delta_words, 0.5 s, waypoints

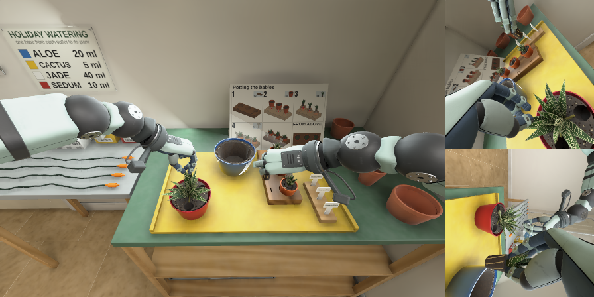R 110 334 320, -17 75 64, -98 -10 -15, 8, tips 12 28 104, 20 47 105, 4 51 104, -8 36 47. L -104 363 343, -3 100 5, -92 -1 -39, 0, tips 14 -34 103, 21 -50 105, 5 -44 103, -8 -34 54. Base. Camera 550, 0 64 77, 100 0 0

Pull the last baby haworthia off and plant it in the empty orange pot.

R right 85 down 53 away 100 cw 4 close 8t504517494i497489496m500495497r500500500 L up 9 tipaway 0 open 35t499519501i499486500m500480502r500500500 B500500500
